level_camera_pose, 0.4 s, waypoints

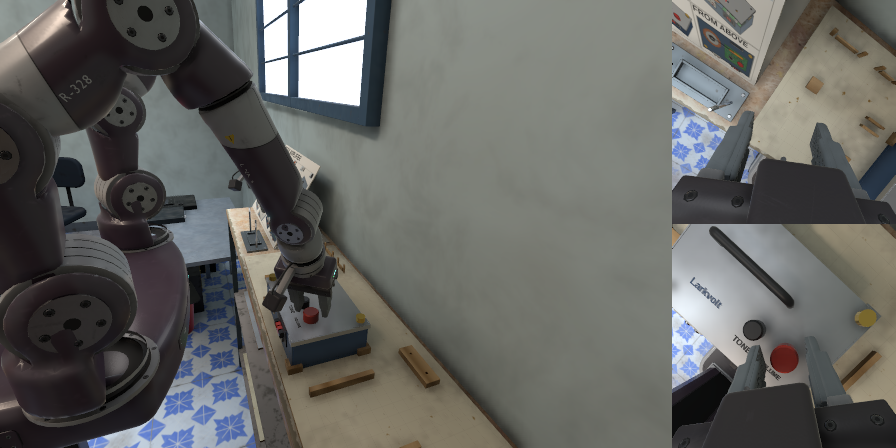R -26 377 520, 10 93 36, 96 0 -26, 42. L -164 327 889, 22 95 23, 72 0 -69, 60. Base. Camera 1336, 2 38 93, 100 -5 0
R494594380510593536596500474042 L459582472522595523572500431060 B500500500

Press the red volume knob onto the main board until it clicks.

R493593379501600507596501474001
